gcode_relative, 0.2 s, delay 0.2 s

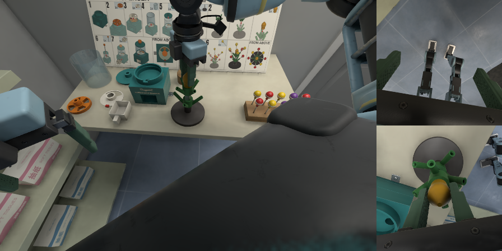R 491 -241 166, -2 1 -100, -100 5 2, 31. L 363 104 221, 0 0 -100, 0 -100 0, 110. Base. Camera 168 -39 455, 48 -31 -82, -54 -84 0

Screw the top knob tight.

T1 G91 G1 X0.1 Y0.0 Z0.0 A0.0 B0.4 C0.0 S43.7
